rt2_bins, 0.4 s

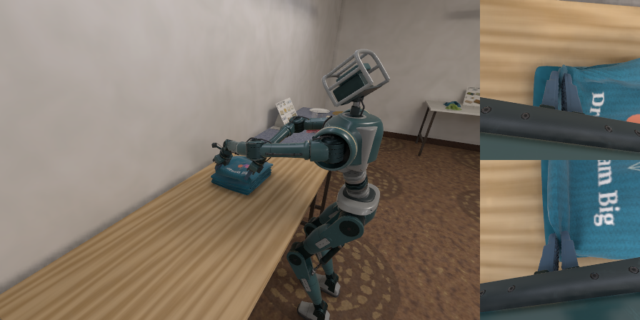R 488 170 864, 46 12 -88, 24 -97 0, 6. L 698 176 865, 52 -7 -85, -14 -99 0, 7. Base. Camera -148 1163 1530, 51 -74 -43, -82 -57 1

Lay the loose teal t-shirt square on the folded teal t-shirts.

0 127 139 118 129 129 129 243 127 140 118 128 128 128 243 128 128 128
